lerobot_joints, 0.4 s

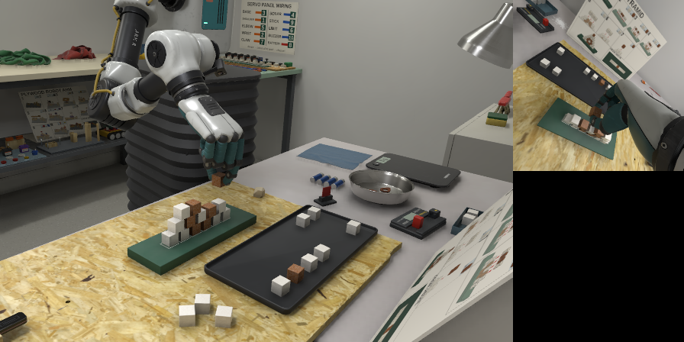R joints 23 29 106 32 -85 0, 532 -348 128, 1 -1 -100, 99 15 1, 7, tips 15 31 124, 16 60 125, 7 45 63, -10 41 56, -22 41 51. Torso joints 297. Base. Camera 1059 -803 399, -65 67 -35, 70 71 6
{"j1.pos": 23.0, "j2.pos": 28.5, "j3.pos": 106.4, "j4.pos": 31.5, "j5.pos": -85.5, "j6.pos": 0.3, "grip.pos": 7, "thumb_x.pos": 15.1, "thumb_y.pos": 30.6, "thumb_z.pos": 124.0, "index_x.pos": 16.3, "index_y.pos": 60.4, "index_z.pos": 125.2, "middle_x.pos": 6.6, "middle_y.pos": 45.2, "middle_z.pos": 62.8, "ring_x.pos": -10.3, "ring_y.pos": 41.4, "ring_z.pos": 56.3, "little_x.pos": -21.7, "little_y.pos": 41.1, "little_z.pos": 51.4, "t1.pos": 297.2, "forward.pos": 0.0, "left.pos": 0.0, "turn_left.pos": 0.0}

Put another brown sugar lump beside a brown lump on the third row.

{"j1.pos": 18.8, "j2.pos": 34.4, "j3.pos": 106.6, "j4.pos": 36.2, "j5.pos": -80.7, "j6.pos": 2.1, "grip.pos": 0, "thumb_x.pos": 16.6, "thumb_y.pos": 41.3, "thumb_z.pos": 121.1, "index_x.pos": 17.5, "index_y.pos": 50.4, "index_z.pos": 122.0, "middle_x.pos": 6.6, "middle_y.pos": 45.2, "middle_z.pos": 62.7, "ring_x.pos": -10.3, "ring_y.pos": 42.4, "ring_z.pos": 55.8, "little_x.pos": -21.6, "little_y.pos": 42.0, "little_z.pos": 50.6, "t1.pos": 297.2, "forward.pos": 0.0, "left.pos": -0.1, "turn_left.pos": 0.0}
